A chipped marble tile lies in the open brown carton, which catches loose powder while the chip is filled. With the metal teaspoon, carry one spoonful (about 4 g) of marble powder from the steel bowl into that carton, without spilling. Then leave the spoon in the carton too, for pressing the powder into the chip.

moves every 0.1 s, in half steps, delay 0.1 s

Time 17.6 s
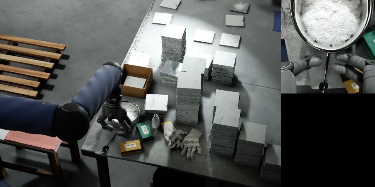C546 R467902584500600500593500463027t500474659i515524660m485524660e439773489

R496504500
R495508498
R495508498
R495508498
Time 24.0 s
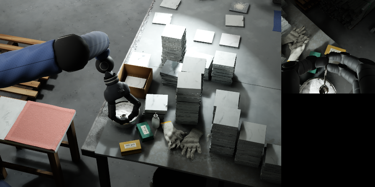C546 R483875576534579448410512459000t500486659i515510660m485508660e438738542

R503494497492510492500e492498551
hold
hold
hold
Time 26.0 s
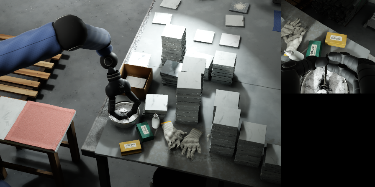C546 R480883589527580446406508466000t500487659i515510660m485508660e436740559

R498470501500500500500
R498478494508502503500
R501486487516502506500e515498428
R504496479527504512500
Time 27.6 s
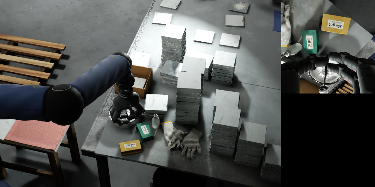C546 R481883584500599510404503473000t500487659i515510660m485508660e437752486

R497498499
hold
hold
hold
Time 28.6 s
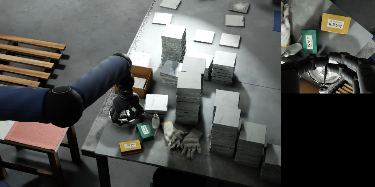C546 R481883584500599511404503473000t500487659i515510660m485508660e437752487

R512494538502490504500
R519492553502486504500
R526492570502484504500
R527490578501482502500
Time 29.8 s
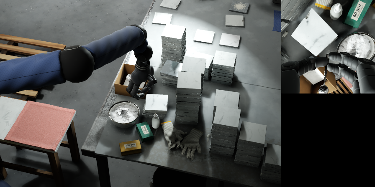C546 R498882626497600506421502438000t500487659i515510660m485508660e442752540

R509496570481490467500e486506600
R500494556477494458500
R493494540476496454500
R490496528478496453500e481502578
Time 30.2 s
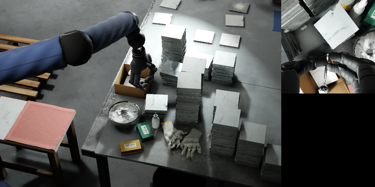C546 R501882640521598493428511432000t500487659i515510660m485508660e438750559

R487500521478492453500e485518565
R487504514478490453500
R488502512482484453500
R489498509488480453500
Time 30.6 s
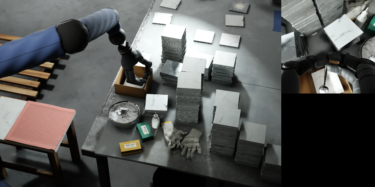C546 R500882644551584482437522425000t500487659i515510660m485508660e434751571

R491492504494476455500e499520513
R493490503497472458500e509530490
R494490502502468460500e518536466
R493490505505466461500e525546446
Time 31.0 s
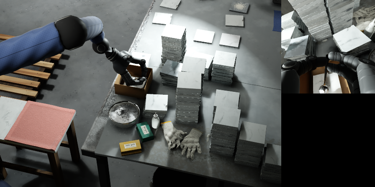C546 R499880645577563491461535415000t500487659i515510660m485508660e435754570

R492490506506466465500e527546425
R492490506509466470500e529540416
R495490504508474477500e519522429
R496492500507482486500e512504453
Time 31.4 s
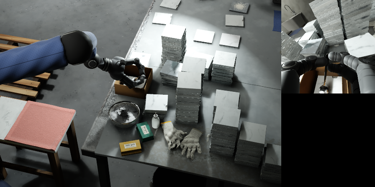C546 R499878647589544513491544411000t500487659i515510660m485508660e440761556

R496494502503490492500t500504497m500498500e503496477
hold
R496496502502498499500
hold
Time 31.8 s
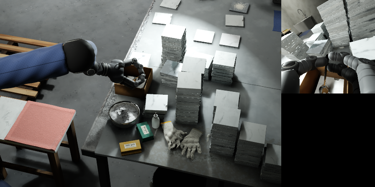C546 R499878648590539519498546411000t500487659i515510660m485508660e441761552

hold
R497496499
hold
hold
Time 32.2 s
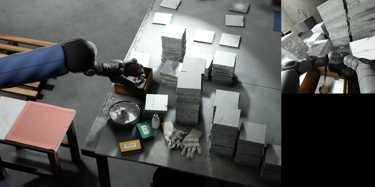C546 R499878647590539519499547412000t500487659i515510660m485508660e441760552

hold
hold
hold
R494496502502506504500e503524492
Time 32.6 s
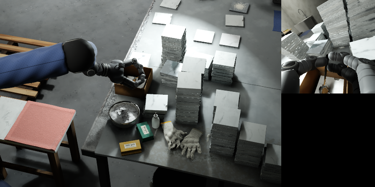C546 R499878647590539519499547412000t500487659i515510660m485508660e441760552

R494496502503512507500e508550483
R492498501507524512500
R489498500509532516500
R489496505510538522500e490546548
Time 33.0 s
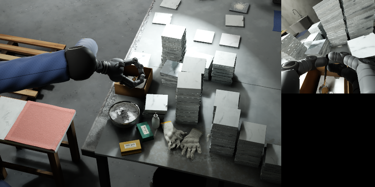C546 R498878647589545511485550414000t500487659i515510660m485508660e442773551

R490496507507538525500e484500570
R491496508504538529500e480468580
R491498510502534534500e480454574
R493502514497526538500e478452566
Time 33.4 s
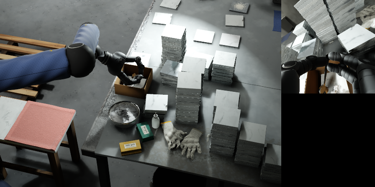C546 R496879648578562491454547425000t500487659i515510660m485508660e438768565

R495508519492518543500e476458565
R502508534489510546500e474474566
R503518542490502548500e478510564
R502532536493498544500
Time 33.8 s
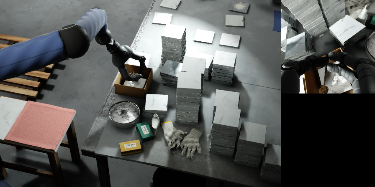C546 R496882653555581479435525429000t500487659i515510660m485508660e433762578

R502536525499498538500
R501534513504500529500
R499532503508502523500
R499526498510502513500
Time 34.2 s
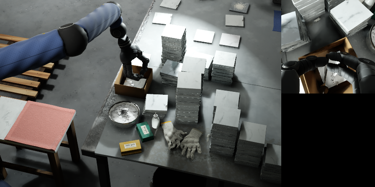C546 R496890657533592479431508428000t500487659i515510660m485508661e432770582

R499522498510502509500
R498512501508502503500
R498506501505502502500
hold
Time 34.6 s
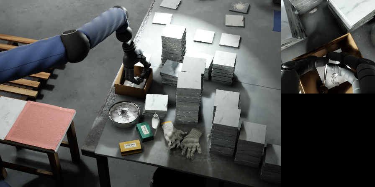C546 R496895657527595484429508430000t500487659i515510660m485508660e434773578

hold
hold
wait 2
R499496498
hold
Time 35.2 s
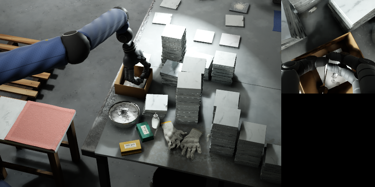C546 R496895657526595484429508430000t500487659i515510660m485508660e434773578

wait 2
Rt500502499i500499500m500499500
Rt500501500i500499500m500499500
Rt500498500i500502500m500502500
Rt500497500i500503500m500503500
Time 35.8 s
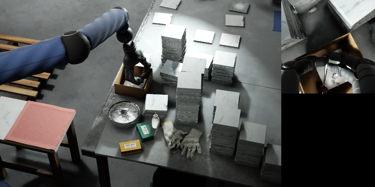C546 R496895657526595484429508430000t500486659i515510660m485508660e434773577

Rt500495500i500505500m500505500
Rt500494500i500507500m500509500
Rt500497500
hold
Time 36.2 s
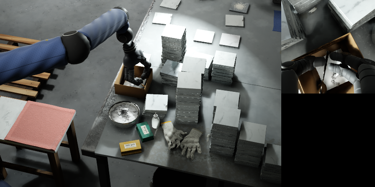C546 R496895657526595484429508430011t500481659i515515660m485514660e434773577

Rt500500499
hold
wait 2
R496486500t500496500i500504500m500504500
R496474500t500488501i500512500m500512500
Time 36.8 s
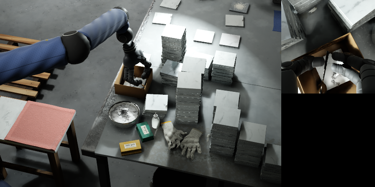C546 R496895657526595484429508430015t500480658i515518660m485518660e434772577

R495456498t500482504i500520506m500520506
R492444497501500497500t500481509i500519509m500518508
R483430490508500488500i500512507
R473424483514500481500i500506504m500506504
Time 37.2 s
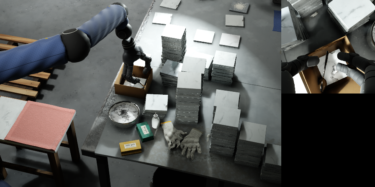C546 R495886656528595485429510430053t500462665i515537667m485537667e436765571

R465420474518500475500
R456422473519500472500t500497502e517444412
R446428467517500473500t500499501
R441434464518500475500t500501499
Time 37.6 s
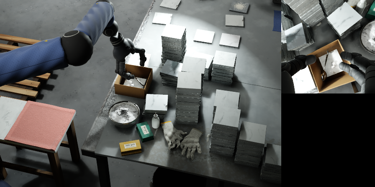C546 R488870651546589497434532433061t500457669i515540669m485540669e440752552

R442446462516500478500
R448456466514500481500t500501499e498460455
R458472474510500487500e493456479
R474480485505500491500e492464492
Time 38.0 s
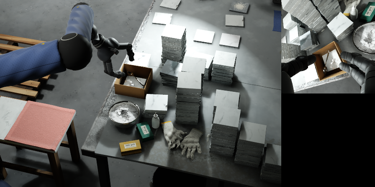C546 R477859644559580507440550437060t500458668i515540669m485540669e440743541

R486490493e497484497
hold
hold
hold
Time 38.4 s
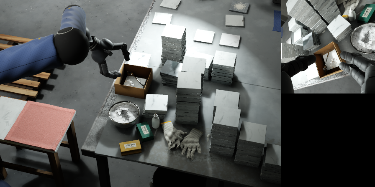C546 R475858642561579508441552438060t500458668i515540669m485540669e439740541

hold
hold
R497496503
hold
R497498503
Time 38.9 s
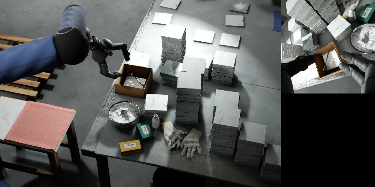C546 R475858643561579508441552438060t500458668i515540669m485540669e439740541

hold
hold
hold
hold
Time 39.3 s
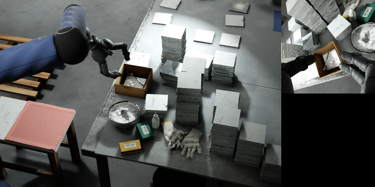C546 R475858643561579508441552438060t500458668i515540669m485540669e439740541

hold
hold
hold
hold
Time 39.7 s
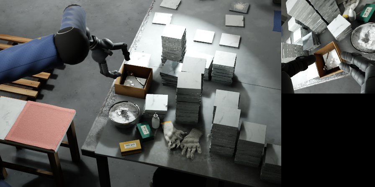C546 R475858643561579508441552438060t500458668i515540669m485540669e439740541

hold
hold
hold
hold
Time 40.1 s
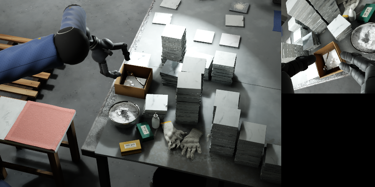C546 R475858643561579508441552438060t500458668i515540669m485540669e439740541

done
